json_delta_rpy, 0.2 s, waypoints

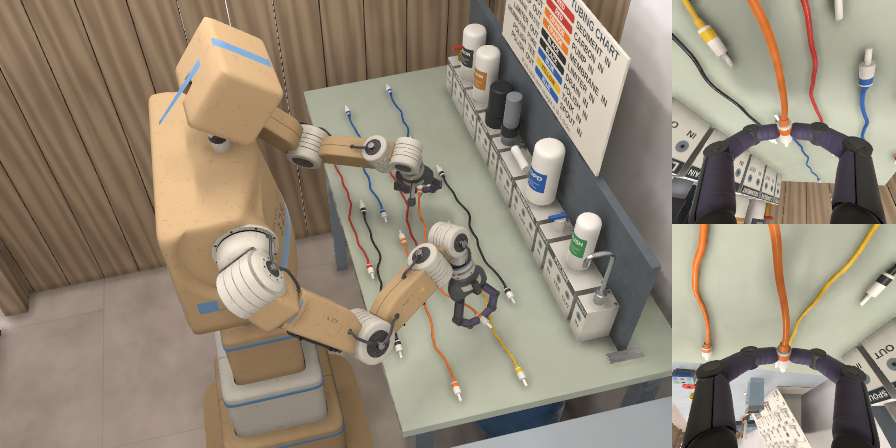R 496 -212 69, 27 -31 -91, 91 38 14, 8, tips 0 -13 129, 0 12 130. L 480 209 71, 26 33 -91, -92 36 -14, 8, tips 0 14 129, 0 -11 130. Base. Camera 77 -1056 1428, 9 66 -74, 98 -21 -7

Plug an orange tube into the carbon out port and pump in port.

{"right": {"position": {"x": 2.7, "y": 16.1, "z": 13.3}, "rotation": {"roll": -0.3, "pitch": 0.3, "yaw": 17.6}, "grip": 0.00, "thumb": {"thumb_x": 0.0, "thumb_y": 6.0, "thumb_z": -3.5}, "index": {"index_x": 0.0, "index_y": -10.5, "index_z": -5.9}}, "left": {"position": {"x": 5.4, "y": -13.7, "z": 12.8}, "rotation": {"roll": 0.5, "pitch": 0.3, "yaw": -17.5}, "grip": 0.00, "thumb": {"thumb_x": 0.0, "thumb_y": -5.7, "thumb_z": -3.8}, "index": {"index_x": 0.0, "index_y": 9.9, "index_z": -5.8}}, "base": {"forward": 0.3, "left": 0.1, "turn_left": 0.0}}
